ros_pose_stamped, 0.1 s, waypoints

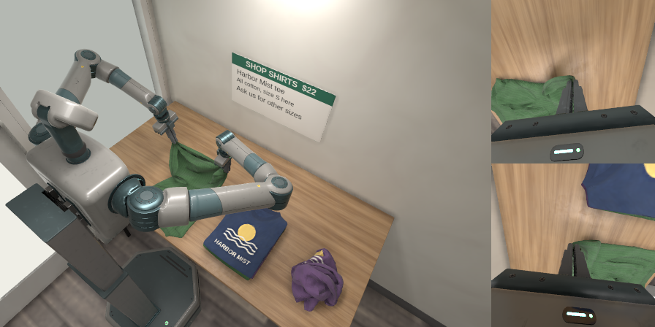R 564 -167 181, 13 9 -99, -99 -3 -14, 4. L 553 180 181, 14 -8 -99, 99 3 14, 4. Base. Camera -126 -706 1319, 53 33 -78, 57 -82 4
right_pose: {position: {x: 0.5640, y: -0.1667, z: 0.1805}, orientation: {x: -0.717, y: 0.692, z: -0.015, w: 0.080}}
right_gripper: {position: 0.0044}
left_pose: {position: {x: 0.5529, y: 0.1796, z: 0.1811}, orientation: {x: 0.698, y: 0.712, z: 0.020, w: 0.078}}
left_gripper: {position: 0.0038}
base: {forward: 0.0000, left: 0.0000, turn_left: 0.000}

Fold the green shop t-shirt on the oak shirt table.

right_pose: {position: {x: 0.5638, y: -0.1662, z: 0.1813}, orientation: {x: -0.718, y: 0.692, z: -0.016, w: 0.078}}
right_gripper: {position: 0.0000}
left_pose: {position: {x: 0.5526, y: 0.1803, z: 0.1819}, orientation: {x: 0.698, y: 0.712, z: 0.021, w: 0.078}}
left_gripper: {position: 0.0053}
base: {forward: 0.0062, left: -0.0001, turn_left: 0.000}
